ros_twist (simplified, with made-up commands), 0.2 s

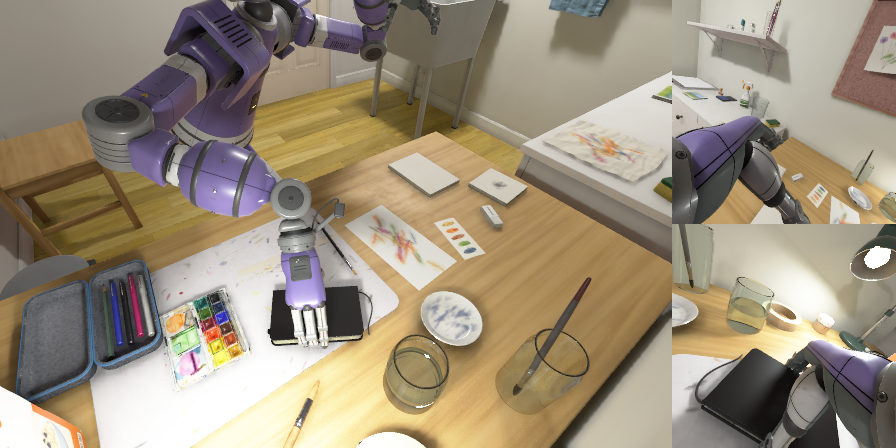R 450 -570 21, 13 -2 -99, 39 -92 7, 96, tips 15 -15 121, 21 101 125, 4 94 125, -13 96 122. L 470 55 357, 23 -76 -60, -97 -20 -11, 96, tips 15 12 123, 21 -106 124, 4 -106 125, -13 -107 122. Camera 568 -863 567, -21 68 -70, 95 30 1

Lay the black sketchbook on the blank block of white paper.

right_twist: {linear: {x: 0.030, y: -0.023, z: -0.002}, angular: {x: 0.03, y: -0.01, z: 0.66}}
right_gripper: {position: 0.083}
right_thumb: {thumb_x: 0.000, thumb_y: 0.000, thumb_z: 0.000}
right_index: {index_x: 0.000, index_y: 0.000, index_z: 0.000}
right_middle: {middle_x: 0.000, middle_y: 0.000, middle_z: 0.000}
right_ring: {ring_x: 0.004, ring_y: 0.006, ring_z: -0.001}
left_twist: {linear: {x: 0.000, y: 0.000, z: 0.000}, angular: {x: 0.00, y: 0.00, z: 0.00}}
left_gripper: {position: 0.096}
left_thumb: {thumb_x: 0.000, thumb_y: 0.000, thumb_z: 0.000}
left_index: {index_x: 0.000, index_y: 0.000, index_z: 0.000}
left_middle: {middle_x: 0.000, middle_y: 0.000, middle_z: 0.000}
left_ring: {ring_x: 0.000, ring_y: 0.000, ring_z: 0.000}
